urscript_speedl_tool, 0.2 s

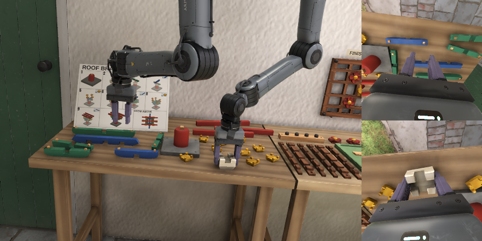R 197 482 1021, 0 100 0, -100 0 -6, 62. L -188 366 1066, 0 100 0, -99 0 12, 35. Base. Camera 508, 2 32 95, 100 -7 0

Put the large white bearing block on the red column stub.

speedl(in_tool([-0.007, 0.008, -0.065, 0.00, 0.00, 0.00]), a=5) # right
rq_move(115) # right
speedl(in_tool([0.000, 0.000, 0.000, 0.00, 0.00, 0.00]), a=5) # left
rq_move(160) # left
set_base([0.000, 0.000, 0.00])
